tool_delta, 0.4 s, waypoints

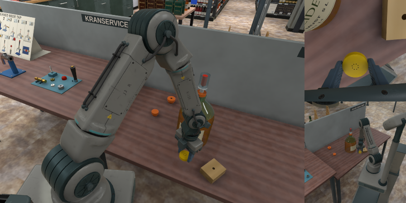R 162 666 503, -1 100 1, 58 1 -81, 48. Camera 741, 2 60 80, 100 -3 0

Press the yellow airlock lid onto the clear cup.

R517489354500500493490
